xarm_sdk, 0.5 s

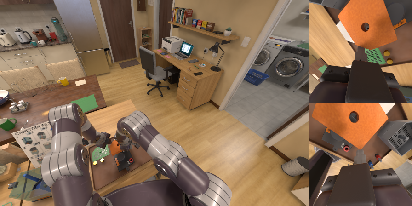R 429 112 883, 15 -6 -99, 93 -32 16, 0. L 486 258 886, 31 -12 -94, -86 39 -33, 0. Base. Camera 25 -9 1687, 71 -10 -69, -14 -99 0
right.set_servo_cartesian([428.6, 111.8, 883.4, 170.6, 0.7, 71.0])
right.set_gripper_position(0)
left.set_servo_cartesian([485.8, 258.3, 885.8, -160.5, 0.8, -114.1])
left.set_gripper_position(0)
base.move(0.0, 0.0, 0.0)

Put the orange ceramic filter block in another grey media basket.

right.set_servo_cartesian([520.9, 42.8, 902.1, 170.0, -0.2, 71.1])
left.set_servo_cartesian([573.1, 183.6, 900.8, -160.3, 0.0, -114.5])
